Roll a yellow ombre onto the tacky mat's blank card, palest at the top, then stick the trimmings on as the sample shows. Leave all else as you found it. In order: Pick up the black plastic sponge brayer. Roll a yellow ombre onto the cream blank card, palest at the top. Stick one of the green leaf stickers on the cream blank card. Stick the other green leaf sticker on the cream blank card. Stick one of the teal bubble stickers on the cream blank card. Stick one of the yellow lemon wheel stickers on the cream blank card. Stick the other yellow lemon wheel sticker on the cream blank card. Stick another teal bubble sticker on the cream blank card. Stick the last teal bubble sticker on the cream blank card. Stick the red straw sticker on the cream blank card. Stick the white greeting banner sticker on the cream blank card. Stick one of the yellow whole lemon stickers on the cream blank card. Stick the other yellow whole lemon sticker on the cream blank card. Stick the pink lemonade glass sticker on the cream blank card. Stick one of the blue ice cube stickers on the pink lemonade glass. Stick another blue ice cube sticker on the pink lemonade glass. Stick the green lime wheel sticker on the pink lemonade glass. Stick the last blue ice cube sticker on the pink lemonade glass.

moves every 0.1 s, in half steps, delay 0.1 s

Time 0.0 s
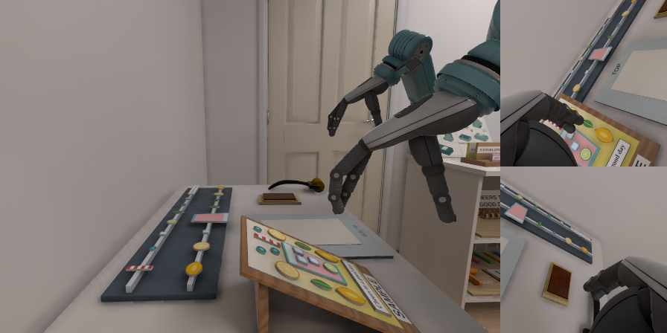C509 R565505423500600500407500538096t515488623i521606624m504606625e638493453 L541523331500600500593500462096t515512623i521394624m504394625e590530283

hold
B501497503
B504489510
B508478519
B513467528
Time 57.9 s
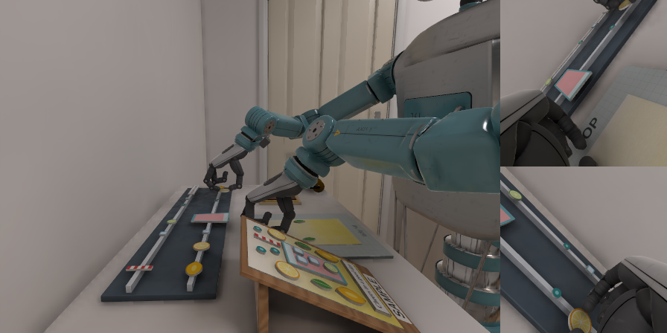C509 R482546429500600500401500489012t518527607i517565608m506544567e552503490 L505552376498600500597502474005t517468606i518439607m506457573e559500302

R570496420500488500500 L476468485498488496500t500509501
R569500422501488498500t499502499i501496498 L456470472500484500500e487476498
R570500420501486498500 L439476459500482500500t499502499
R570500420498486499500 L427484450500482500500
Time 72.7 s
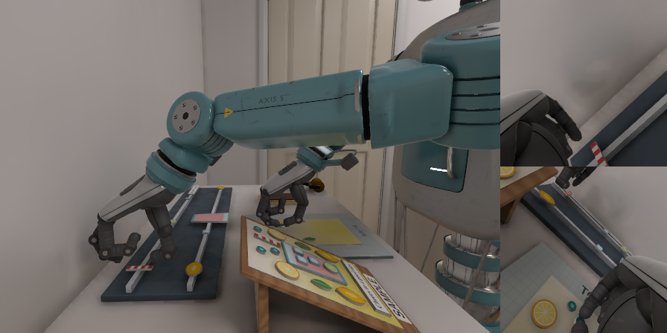C509 R513551379500600500400500497001t518534606i518557608m507544567e552513451 L457547338500600499600500503024t516480606i516427608m506457574e549490312

R497522500e501502506
R499522502
R497512500 L500502500
R500506500t500501500i500499500 L499510504
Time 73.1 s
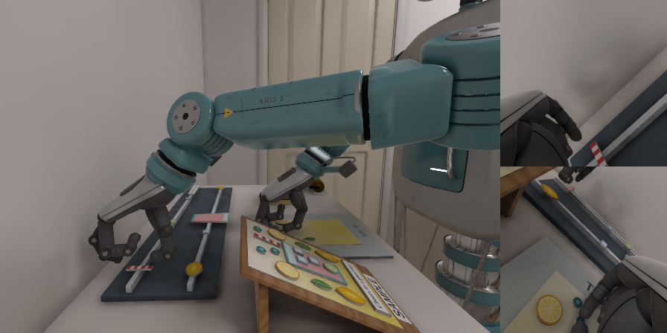C509 R512554379500600500400500497001t518534606i518557608m507544567e552513452 L457547338500600499600500503024t516480606i516427608m506457574e549490312

Rt500499500i500501500 L499522512
R500496500t500498500i500502500 L500522510
R500490500 L499514504t500497500i500503500
R491490498500500507500t500499500i499503500m500500501 L500506500t501495500i501505500
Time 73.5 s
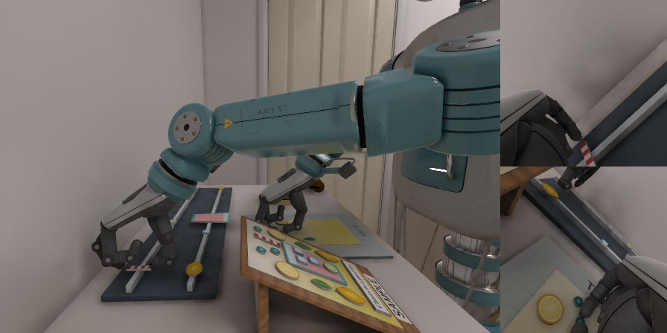C509 R512553379500600500400500497003t517533606i518558608m507544567e552513452 L457551340500600499600500503023t516480606i516427608m506457574e548491314

R484496498499500512500t500501500m500500504 Li501505500
R486506499500500510500t500501500m500500506 Lt500499500i500505500
R493510500m500500502 Lt500501499i500501499
Rm499500502 Lt500498499i500503499m500500498
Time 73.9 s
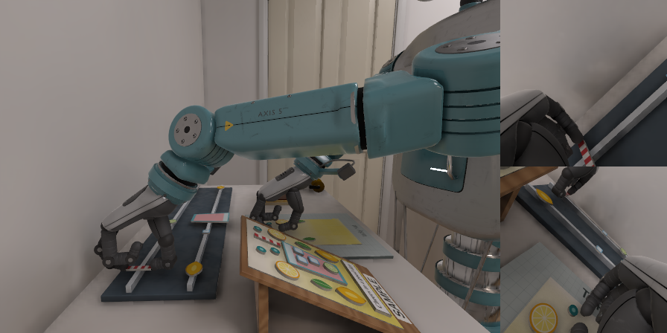C509 R509554379494600500400494497003t517534606i518561608m507544571e552513452 L457551340500600499600500503019t517478607i517431608m506457574e548491314

Rm499500502 Lt500495499i501504498m500500497
R499494502500500493500 L500496500i501505498m500500497
R498482503500500487500t501496502i500503500m500500502 L502492501t500494498i501507498m500500497
R490470510t500493501i499505500 L510484507m500500497
